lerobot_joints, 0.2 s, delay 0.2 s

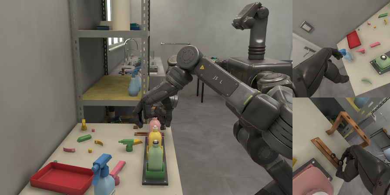R joints 94 37 -121 117 63 -98 159, 392 -235 40, 1 0 -100, 29 -96 0, 8, tips 18 29 107, 19 60 108, 7 44 65, -10 41 59, -21 40 53. L joints 75 73 -47 121 73 -89 43, 430 328 292, 0 0 -100, -100 0 0, 68, tips 15 -5 124, 24 -88 125, 6 -89 125, -10 -40 66, -22 -39 59. Torso joints 295. Base. Camera 436 1033 564, 3 -96 -26, -100 -3 0
{"right_j1.pos": 94.3, "right_j2.pos": 36.6, "right_j3.pos": -120.5, "right_j4.pos": 117.3, "right_j5.pos": 63.0, "right_j6.pos": -97.7, "right_j7.pos": 159.3, "right_grip.pos": 8, "right_thumb_x.pos": 17.7, "right_thumb_y.pos": 28.7, "right_thumb_z.pos": 106.8, "right_index_x.pos": 18.8, "right_index_y.pos": 59.9, "right_index_z.pos": 107.5, "right_middle_x.pos": 6.5, "right_middle_y.pos": 43.6, "right_middle_z.pos": 65.3, "right_ring_x.pos": -9.8, "right_ring_y.pos": 40.9, "right_ring_z.pos": 58.7, "right_little_x.pos": -21.5, "right_little_y.pos": 39.9, "right_little_z.pos": 53.2, "left_j1.pos": 75.0, "left_j2.pos": 73.4, "left_j3.pos": -46.9, "left_j4.pos": 121.3, "left_j5.pos": 73.4, "left_j6.pos": -88.6, "left_j7.pos": 42.8, "left_grip.pos": 71, "left_thumb_x.pos": 14.9, "left_thumb_y.pos": -5.3, "left_thumb_z.pos": 124.5, "left_index_x.pos": 24.1, "left_index_y.pos": -88.0, "left_index_z.pos": 125.3, "left_middle_x.pos": 6.3, "left_middle_y.pos": -88.6, "left_middle_z.pos": 125.5, "left_ring_x.pos": -10.1, "left_ring_y.pos": -40.0, "left_ring_z.pos": 66.1, "left_little_x.pos": -21.6, "left_little_y.pos": -39.2, "left_little_z.pos": 59.0, "t1.pos": 295.4, "forward.pos": 0.0, "left.pos": 0.0, "turn_left.pos": 0.0}

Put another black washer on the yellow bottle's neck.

{"right_j1.pos": 103.6, "right_j2.pos": 29.7, "right_j3.pos": -113.8, "right_j4.pos": 128.8, "right_j5.pos": 69.1, "right_j6.pos": -102.3, "right_j7.pos": 152.8, "right_grip.pos": 4, "right_thumb_x.pos": 17.7, "right_thumb_y.pos": 31.0, "right_thumb_z.pos": 105.0, "right_index_x.pos": 19.0, "right_index_y.pos": 56.4, "right_index_z.pos": 106.7, "right_middle_x.pos": 6.5, "right_middle_y.pos": 44.6, "right_middle_z.pos": 64.5, "right_ring_x.pos": -10.0, "right_ring_y.pos": 41.1, "right_ring_z.pos": 58.7, "right_little_x.pos": -21.4, "right_little_y.pos": 40.8, "right_little_z.pos": 52.3, "left_j1.pos": 74.7, "left_j2.pos": 73.5, "left_j3.pos": -47.0, "left_j4.pos": 121.3, "left_j5.pos": 73.2, "left_j6.pos": -88.3, "left_j7.pos": 42.9, "left_grip.pos": 71, "left_thumb_x.pos": 14.9, "left_thumb_y.pos": -5.6, "left_thumb_z.pos": 124.5, "left_index_x.pos": 24.1, "left_index_y.pos": -88.1, "left_index_z.pos": 125.3, "left_middle_x.pos": 6.3, "left_middle_y.pos": -88.8, "left_middle_z.pos": 125.5, "left_ring_x.pos": -10.1, "left_ring_y.pos": -39.7, "left_ring_z.pos": 65.6, "left_little_x.pos": -21.4, "left_little_y.pos": -39.2, "left_little_z.pos": 59.0, "t1.pos": 297.1, "forward.pos": 0.0, "left.pos": 0.0, "turn_left.pos": 0.0}
